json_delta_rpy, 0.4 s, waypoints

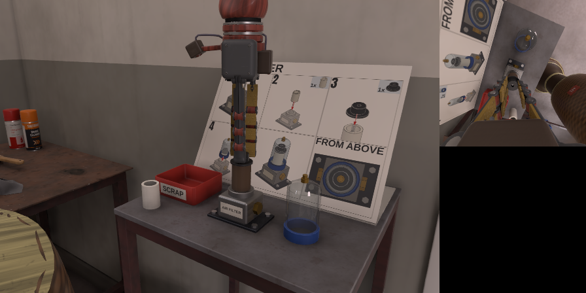R 505 120 133, 0 0 -100, -74 -67 0, 24. Camera 154 -320 305, 54 79 -29, 82 -57 0

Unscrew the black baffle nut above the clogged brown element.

{"arm": {"position": {"x": 0.3, "y": 0.4, "z": 0.2}, "rotation": {"roll": 0.3, "pitch": -0.3, "yaw": 8.0}, "grip": 0.12}}
